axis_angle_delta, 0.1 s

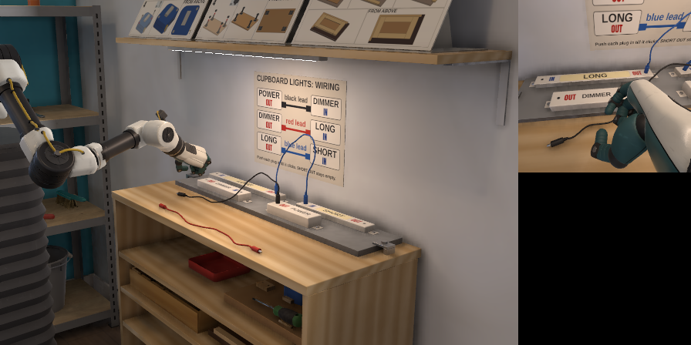R 507 -363 108, 30 52 -80, 89 -46 3, 13, tips 18 27 106, 18 66 108, 6 43 74, -10 40 66, -22 39 59. Base. Camera -626 -1920 568, 65 72 -24, 74 -67 0

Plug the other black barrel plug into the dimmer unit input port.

position: 0.1 -0.1 -0.1; rotation: 0.96 0.28 -0.04 0.1; thumb: 0.0 0.0 0.0; middle: 0.0 0.0 0.0; ring: 0.0 0.0 0.0; little: 0.1 0.0 -0.1
base: 0.6 3.3 -1.5
